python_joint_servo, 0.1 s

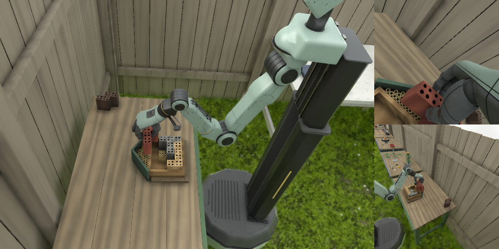R joints -17 18 124 -11 -104 -4, 593 130 179, 5 -15 -99, 98 21 2, 29, tips 20 31 149, 31 79 150, 8 79 150, -13 51 68. Torso joints 622. Base. Camera 452 955 1174, -3 -68 -73, -99 -7 10
arm.servo_j([-0.303, 0.317, 2.160, -0.190, -1.815, -0.068])
arm.gripper.move(0.029)
arm.move_thumb(0.020, 0.031, 0.149)
arm.move_index(0.031, 0.079, 0.150)
arm.move_middle(0.008, 0.079, 0.150)
arm.move_ring(-0.013, 0.051, 0.068)
torso.move(0.622)
base.move(0.000, 0.000, 0.000)

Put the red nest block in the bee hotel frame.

arm.servo_j([-0.383, 0.276, 2.231, -0.296, -1.885, 0.012])
arm.gripper.move(0.014)
arm.move_thumb(0.023, 0.063, 0.137)
arm.move_index(0.029, 0.062, 0.145)
arm.move_middle(0.007, 0.062, 0.144)
